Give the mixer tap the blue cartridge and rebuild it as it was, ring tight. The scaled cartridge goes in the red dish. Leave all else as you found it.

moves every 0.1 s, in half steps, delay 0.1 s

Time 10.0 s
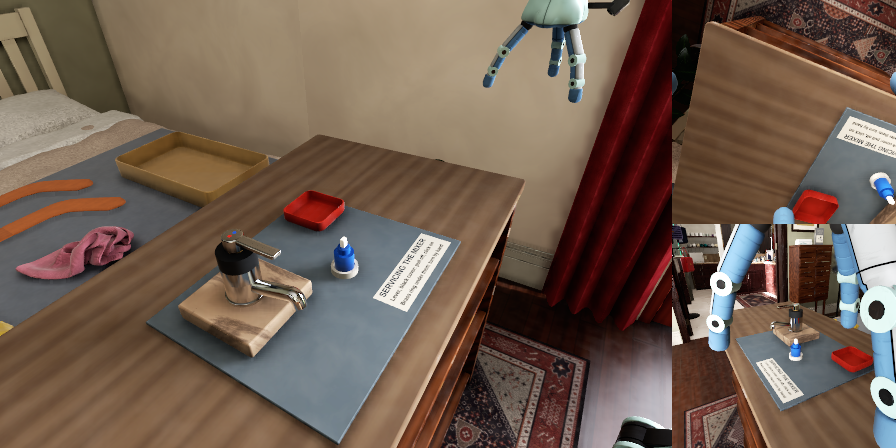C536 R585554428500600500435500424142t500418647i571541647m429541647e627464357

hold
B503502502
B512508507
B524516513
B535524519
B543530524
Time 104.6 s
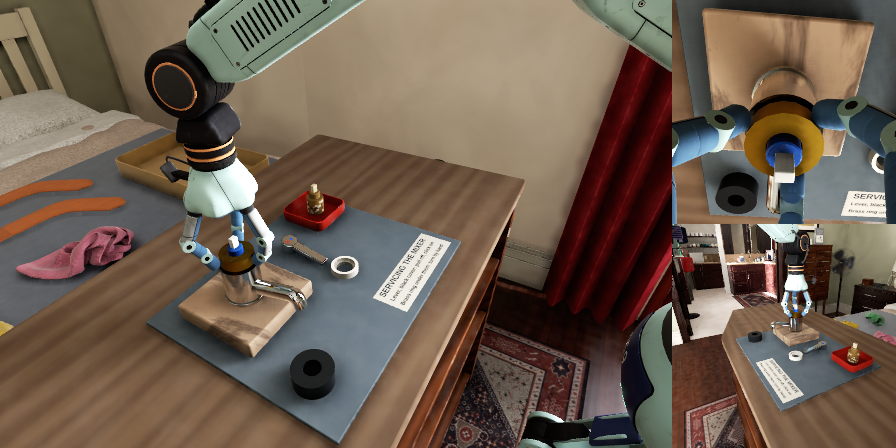C536 R459592362500600500585500553051t500466646i530512646m474522646e536494343

R500474500i506507500m491500500
R500468500i501503501m496499501
R500458500t500500501m499499501
R500450500500496500500
R503440497500476500500
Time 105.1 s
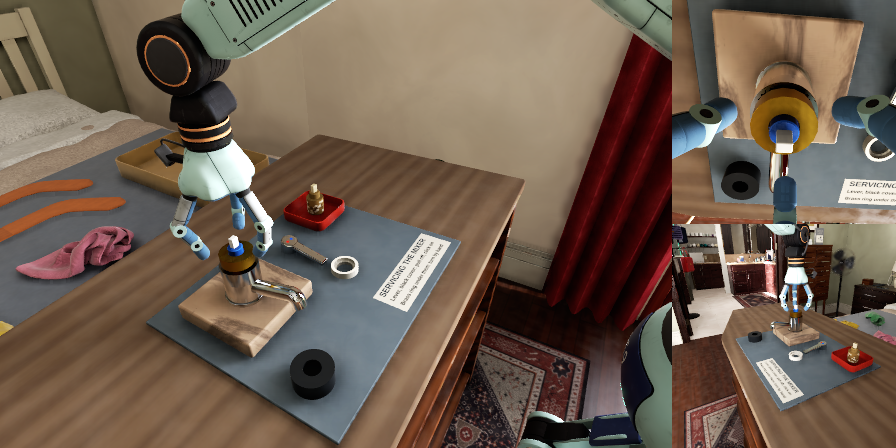C536 R459584362500600500585500553071t500457646i538522647m462523647e538491343

R506432492500452500500
R516426481500428500500
R526424466500410500500
R542448448499404498500
R555480432499400498500
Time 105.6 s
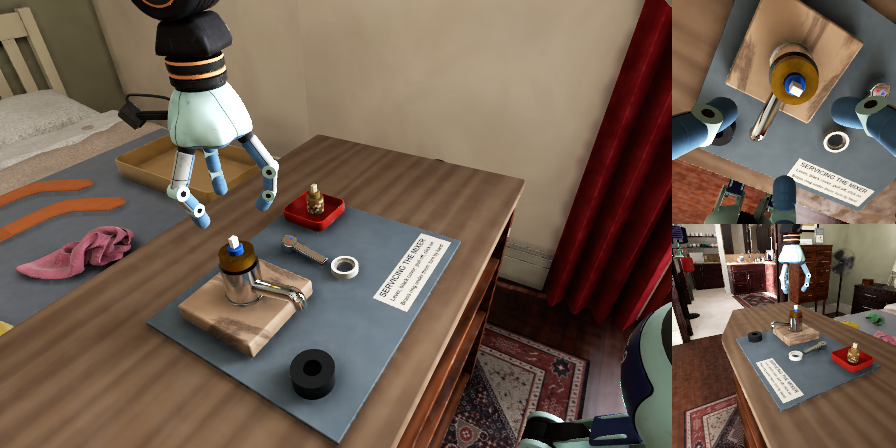C536 R464564356499600500538500592070t500457647i537522647m463522647e548478338

R558514429499400498500
R555538432500402500500
R549556440499402498500
R544568445499400498500
R539578451498400499500
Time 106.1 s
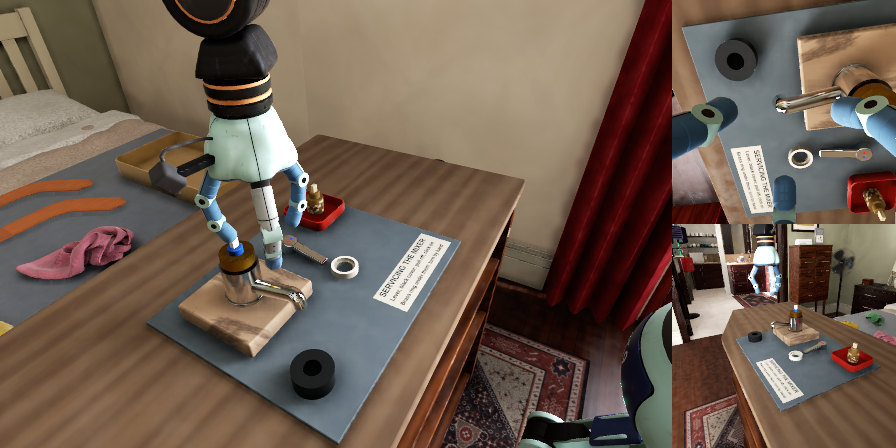C536 R479572338500600501447499585070t500457647i537522647m463522647e556469331

R535580458498402499500
R527582468500402500500
R519580477500400500500
R512572484500400500500
R508560490498404501500
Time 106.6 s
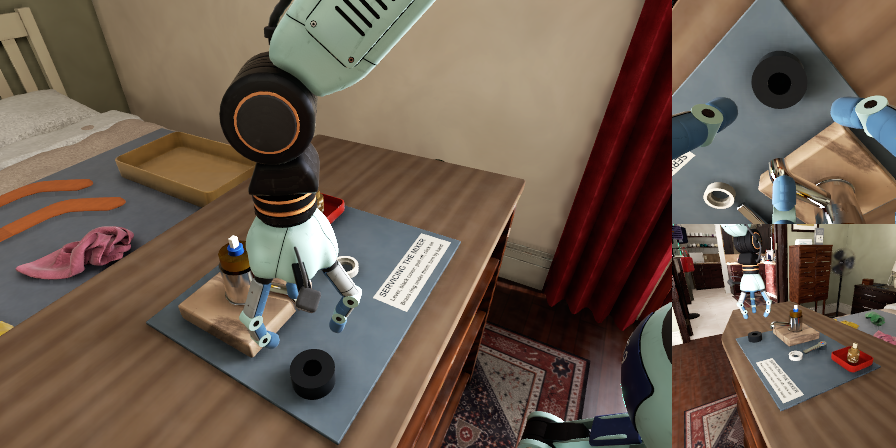C536 R486592329500600500401500516070t500457647i537522647m463522647e552472329

R505550495499418498500
R502534499500442500500
R500518500500468500500
hold
hold
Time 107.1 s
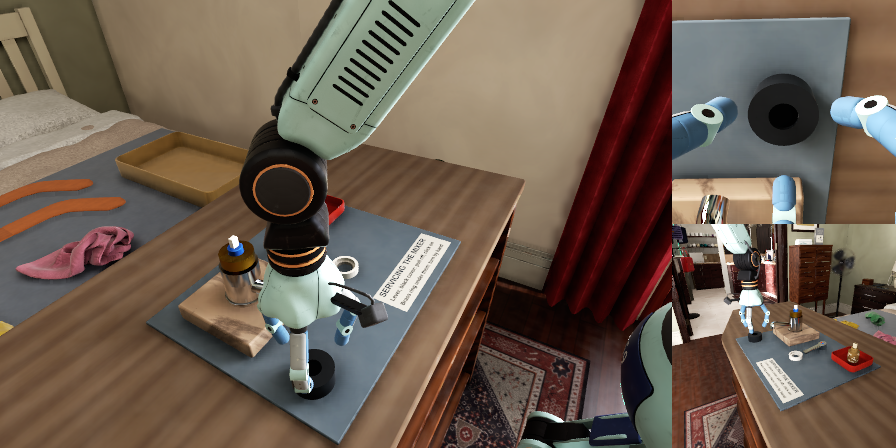C536 R487604328500600500412500453070t500457647i537522647m463522647e546477329

hold
R500506500
R500514500
R500520500
R500526500
